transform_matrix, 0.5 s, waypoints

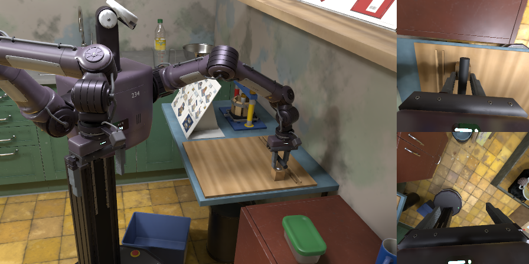R 405 -313 339, 0 0 -100, 0 -100 0, 110. L 498 448 77, 0 0 -100, -60 -80 0, 34. Base. Camera 1022 -732 842, -55 70 -46, 77 64 5
right matrix: 1.000 0.000 -0.001 0.405 0.000 -1.000 0.001 -0.313 -0.001 -0.001 -1.000 0.339; gripper: 0.110
left matrix: 0.802 -0.597 0.001 0.498 -0.597 -0.802 -0.001 0.448 0.001 0.000 -1.000 0.077; gripper: 0.034
base: 0.000 0.000 0.000

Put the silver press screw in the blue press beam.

right matrix: 1.000 0.000 -0.002 0.405 0.000 -1.000 0.002 -0.312 -0.002 -0.002 -1.000 0.339
left matrix: 0.802 -0.598 0.001 0.498 -0.598 -0.802 -0.001 0.448 0.001 0.000 -1.000 0.077; gripper: 0.003
